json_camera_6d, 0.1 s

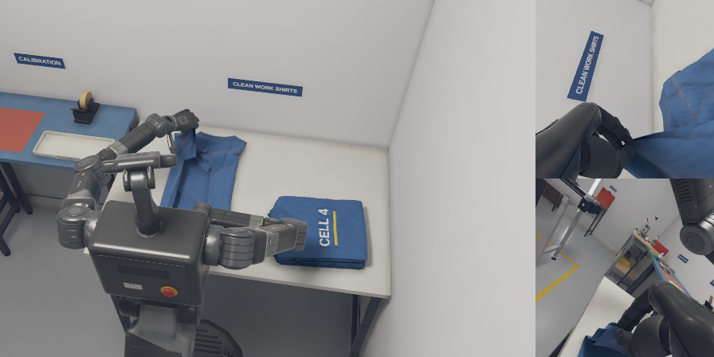R -392 209 1847, -39 57 73, -91 -35 -21, 0, tips 14 41 123, 16 57 126, 4 55 126, -13 49 122, -28 51 110. L -313 -204 2119, -6 9 99, -91 41 -9, 0, tips 17 -47 121, 21 -59 126, 4 -54 124, -12 -51 122, -28 -53 109. Base. Camera 2444, 4 -65 -76
{"right": {"position": [-0.392, 0.209, 1.847], "rotation": [-0.138, 0.744, -0.653, -0.911, -0.354, -0.211], "gripper": 0.000, "thumb": [0.014, 0.041, 0.123], "index": [0.016, 0.057, 0.126], "middle": [0.004, 0.055, 0.126], "ring": [-0.013, 0.049, 0.122], "little": [-0.028, 0.051, 0.110]}, "left": {"position": [-0.313, -0.204, 2.119], "rotation": [0.411, 0.910, -0.054, -0.909, 0.405, -0.093], "gripper": 0.000, "thumb": [0.017, -0.047, 0.121], "index": [0.021, -0.059, 0.126], "middle": [0.004, -0.054, 0.124], "ring": [-0.012, -0.051, 0.122], "little": [-0.028, -0.053, 0.109]}, "base": [0.000, 0.000, 0.000]}

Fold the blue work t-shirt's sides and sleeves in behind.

{"right": {"position": [-0.377, 0.217, 1.853], "rotation": [-0.138, 0.749, -0.647, -0.893, -0.377, -0.246], "gripper": 0.000, "thumb": [0.019, 0.066, 0.110], "index": [0.020, 0.038, 0.118], "middle": [0.005, 0.046, 0.121], "ring": [-0.013, 0.049, 0.122], "little": [-0.028, 0.051, 0.110]}, "left": {"position": [-0.284, -0.189, 2.128], "rotation": [0.414, 0.910, -0.034, -0.907, 0.409, -0.100], "gripper": 0.000, "thumb": [0.018, -0.068, 0.110], "index": [0.020, -0.040, 0.118], "middle": [0.004, -0.049, 0.121], "ring": [-0.012, -0.051, 0.122], "little": [-0.028, -0.053, 0.109]}, "base": [0.000, 0.000, 0.000]}
